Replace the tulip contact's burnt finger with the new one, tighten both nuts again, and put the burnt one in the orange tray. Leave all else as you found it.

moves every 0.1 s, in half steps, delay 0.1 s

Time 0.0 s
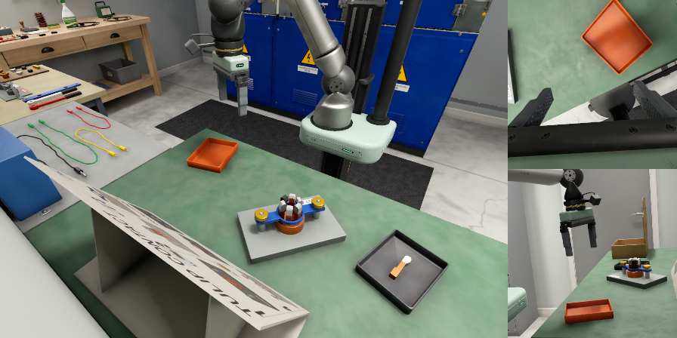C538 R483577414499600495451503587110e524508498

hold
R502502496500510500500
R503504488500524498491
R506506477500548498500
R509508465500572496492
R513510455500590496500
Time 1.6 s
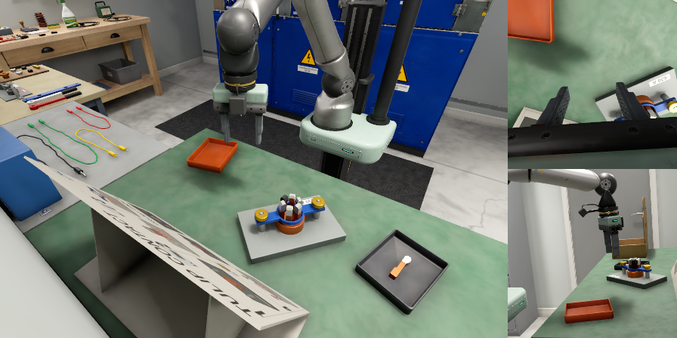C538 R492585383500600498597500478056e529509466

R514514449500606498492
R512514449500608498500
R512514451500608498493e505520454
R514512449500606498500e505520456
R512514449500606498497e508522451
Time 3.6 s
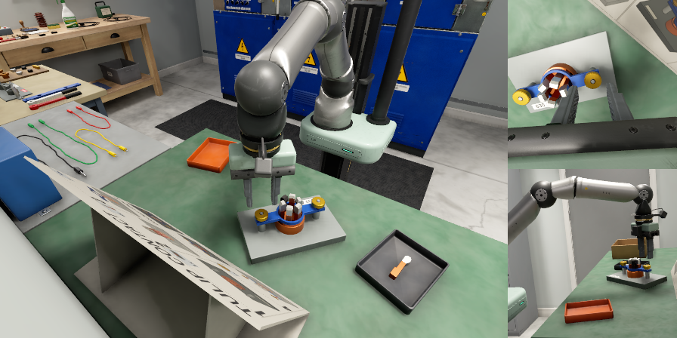C538 R502596344500600500401500489038e539529426

R498538500
R500542500
R502534498
R500522500
hold
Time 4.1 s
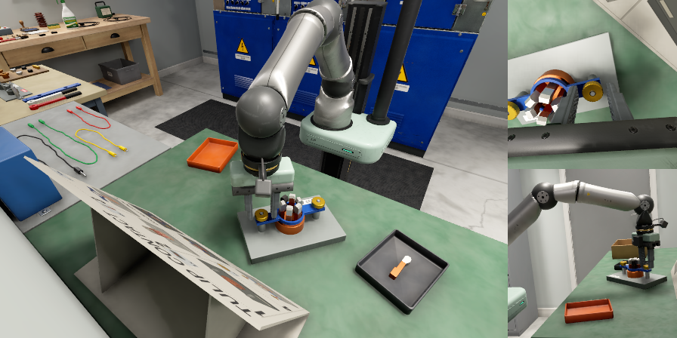C538 R502606344500600500401500489038e538530426

R500502500
R500500500500500500462
hold
hold
hold
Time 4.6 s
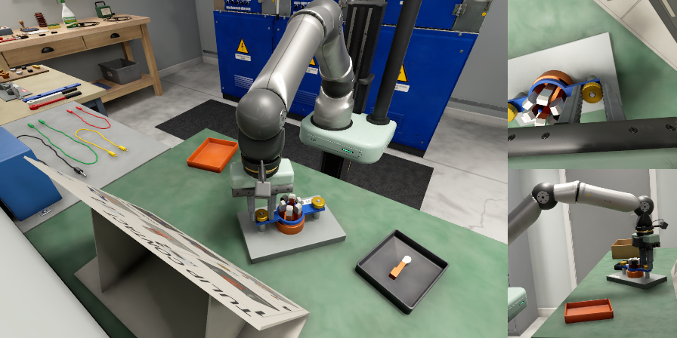C538 R502606344500600500401500489027e538530425

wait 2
R500500500500450500500
R500500500500400500500
R500500500500384498500
R500500500500384498500
R500500500500384498500e473506512
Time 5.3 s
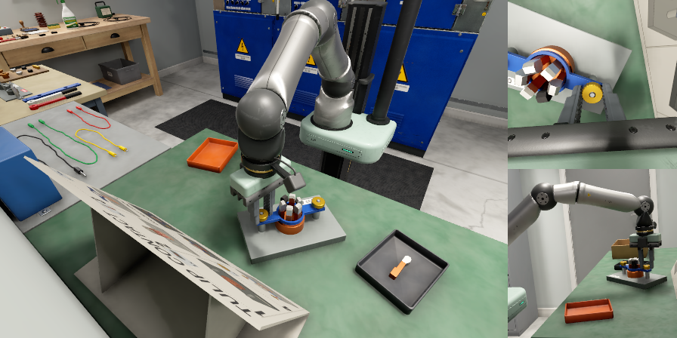C538 R502606344500600500432500427027e535531427

R502500500500384500500
R502500500500384500500
R502500500500384498500
R500500502500384498500
R500500502500384500500e475512510
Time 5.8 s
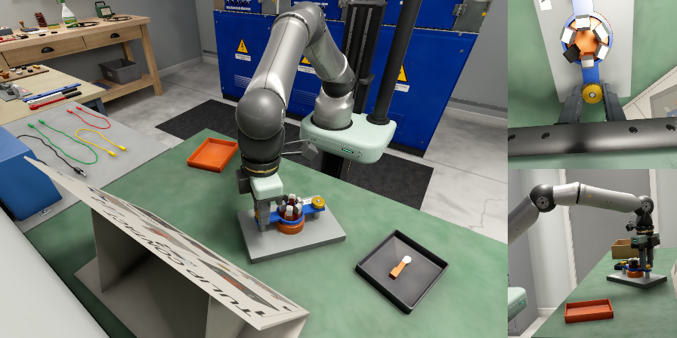C538 R502606344500600500537500407026e529532429

R502500502500384500500
R502500502500384500500
R500500502502384500500
R500500502502384500500
R500500502500384500500e476512508
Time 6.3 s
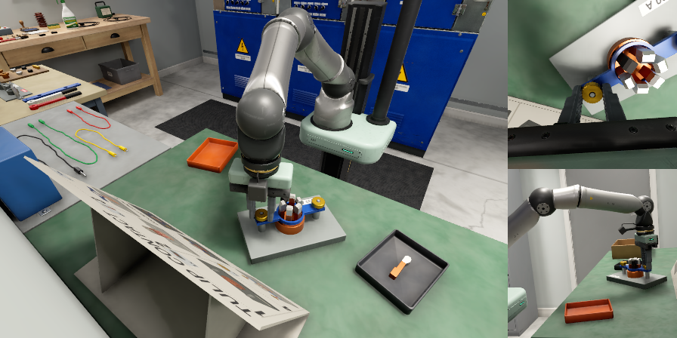C538 R502606344500600500600500493026e523535431

R500500502500384500500
R500500502500384500500
R500500502500384500500
R500500502500384500500e478518506
R500500502500384500500
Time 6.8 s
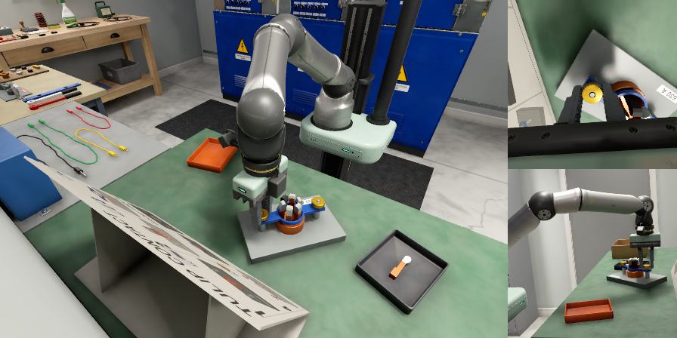C538 R502606344500600500550500587026e517539433

R500500502500384500500
R500500500500384500500
R500500500500384500500
R500500500500390500500e480520503
R500500500500422500500
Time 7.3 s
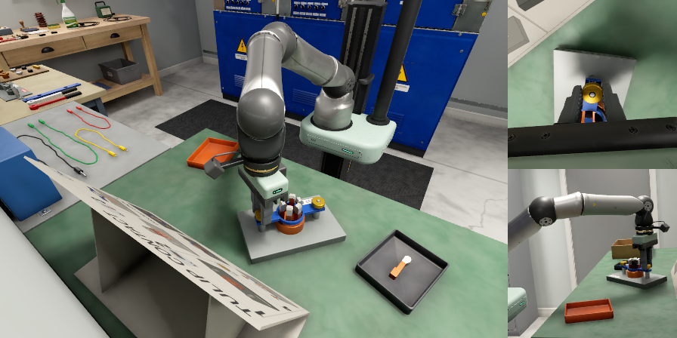C538 R502606344500600500444500583026e513543434

R500500500500456500510
R500500500500480500508
hold
hold
R500500500500510500500
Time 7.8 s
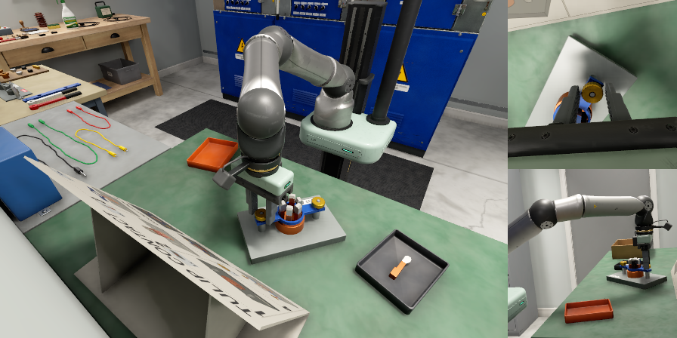C538 R502606344500600500422500562034e511545435

R500500500500550500500
R500500500500594500500
R500500500500612500500
R502500500500616500500e514486497
R502500500500616500500
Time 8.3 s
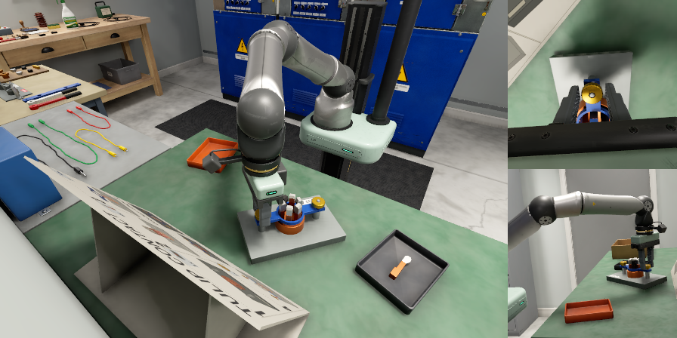C538 R502606344500600500482500598034e513542434

R500500500500616500500
R500500500500616500500
R500500500500616500500
R500500500500616500500e514490495
R500498500500616500500
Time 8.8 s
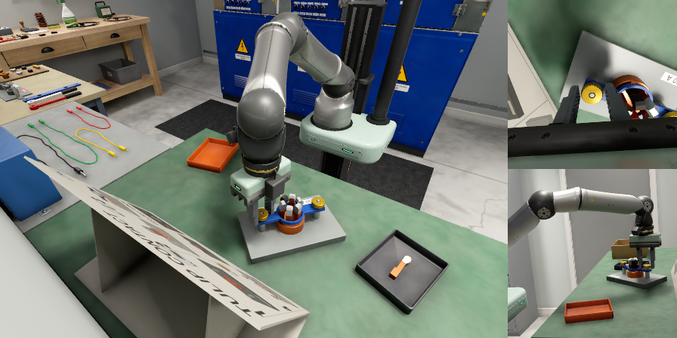C538 R502606344500600500581500559034e519538433

R498500502500616498500
R500500500500614500500
R500500500500616500500
R502500500500616500500
R500498500500616500500e518492493
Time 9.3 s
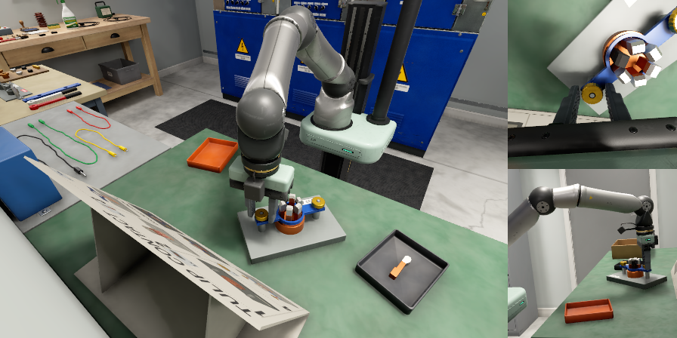C538 R502606344500600500588500453034e524534431

R500500500500616500500
R500502500500616500500
R500500500500616500500
R500498500500614500500
R500500500500616500500e516496493
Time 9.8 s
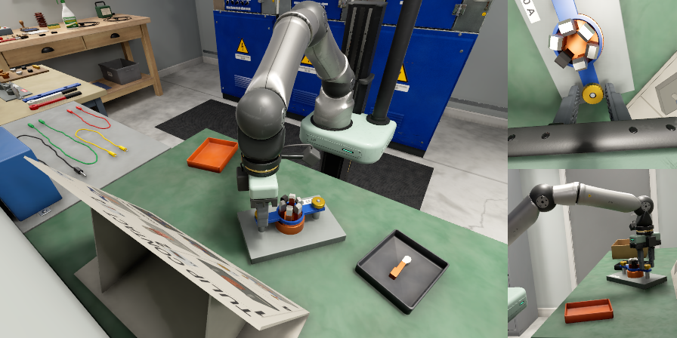C538 R502606344500600500496500400034e530532429

R500500500500616500500
R498500500500616500500
R500500500500616500500
R500500500500610500500
R500500500500578500500
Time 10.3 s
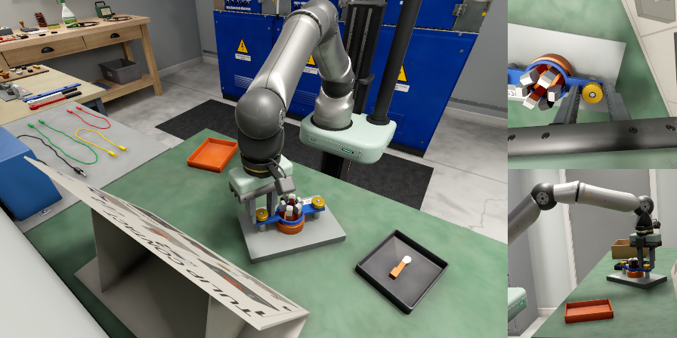C538 R502606344500600500408500460034e535531427

R500500500500542500466
R500500500500518500500
hold
hold
R500500500500500500500
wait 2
R500500500500450500500
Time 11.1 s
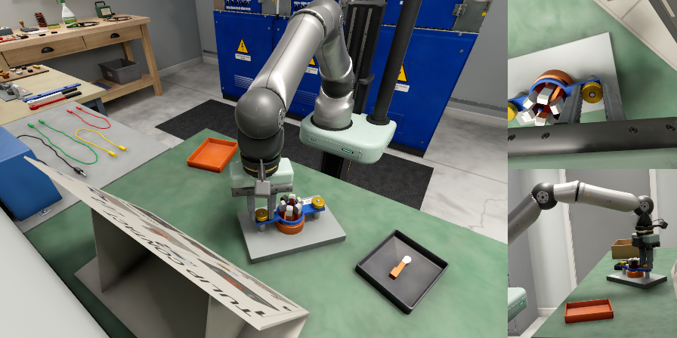C538 R502606344500600500401500489027e538530426

R500500500500400500500e477504510
R500500500500386500500
R500500500500384500500
R502500500500384500500
R502500500500384500500
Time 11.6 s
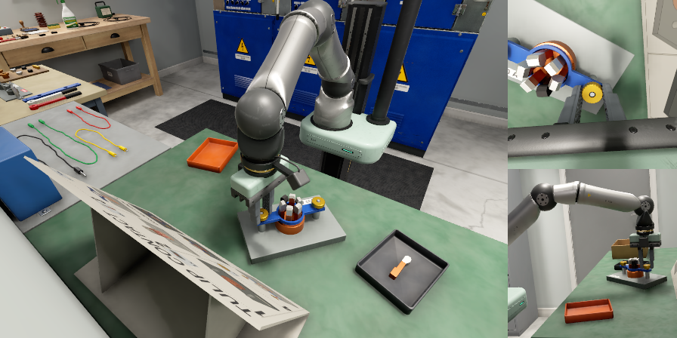C538 R501606344500600500441500419027e533531427

R502500500500384500500e475506512
R502500500500384498500
R502500502500384498500
R502500502500384498500
R502500502500384498500
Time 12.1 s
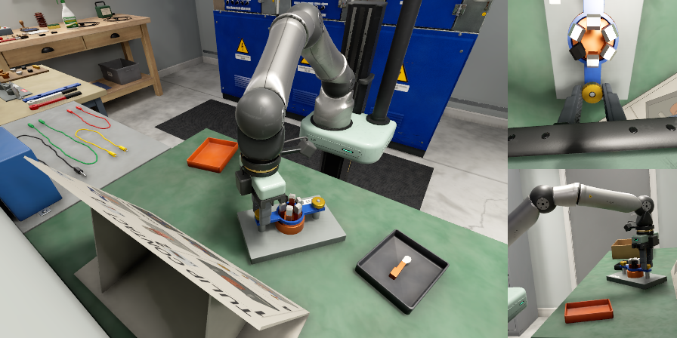C538 R501606344500600500547500412027e527533430

R502500502500384500500
R502500502500384500500e475514508
R500500502500384498500
R500500502502384500500
R500500502502386500500
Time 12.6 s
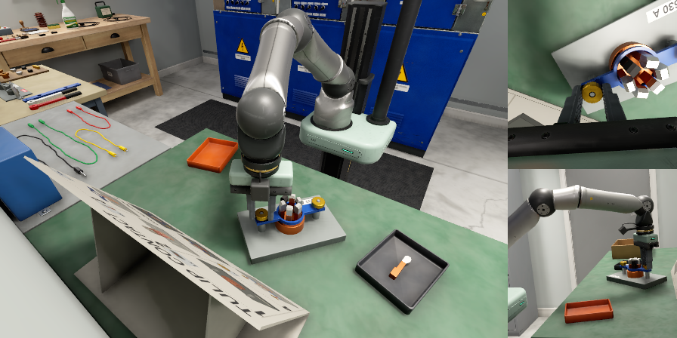C538 R502606344500600500600500504027e521536432

R500500502500384500500
R500500502500384498500
R500500502500384500500e476518506
R500500502500384500500
R500500502500384500500
